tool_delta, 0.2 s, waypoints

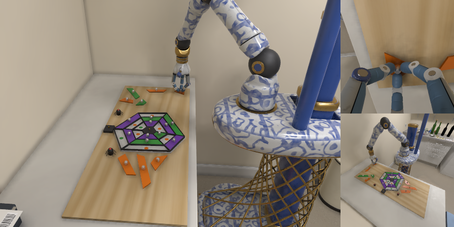R 68 644 1333, 0 100 0, -77 0 64, 11, tips 0 -13 147, 13 7 147, -11 6 147. Base. Camera 675, 1 51 86, 100 -2 0

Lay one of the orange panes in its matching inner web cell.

R500500500500500500489t500501500i497497500m503498499 B500500500
